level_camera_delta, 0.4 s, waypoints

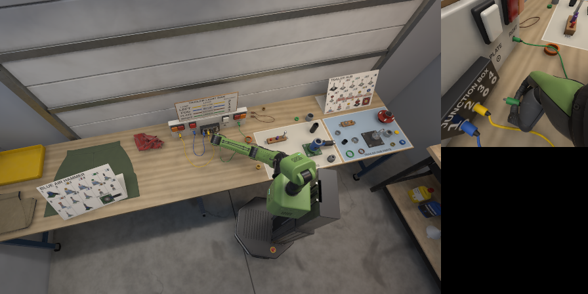R -41 1563 875, -50 81 31, 85 40 35, 2, tips 17 34 106, 18 58 107, 6 45 63, -10 43 56. Base. Camera 1600, 0 89 46, 100 0 0

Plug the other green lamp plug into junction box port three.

R490502500496513502498t501507497i501493496m500501499r500501499 B500500500
